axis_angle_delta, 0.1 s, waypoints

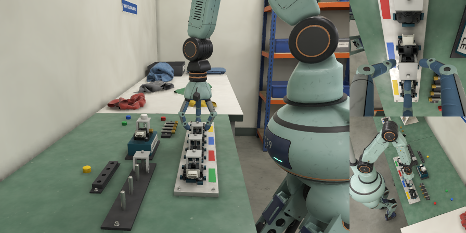R 252 -181 61, 0 0 -100, 71 -71 0, 57, tips 0 -37 147, 32 18 146, -31 18 146. Base. Camera 471 773 364, -14 -95 -27, -99 15 -2

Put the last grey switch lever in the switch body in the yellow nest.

position: 0.0 0.1 0.8; rotation: -0.26 0.53 -0.81 0.1; gripper: 5.7; thumb: 0.0 0.0 0.0; index: 0.0 0.0 0.0; middle: 0.0 0.1 0.0
base: 0.0 0.0 0.0
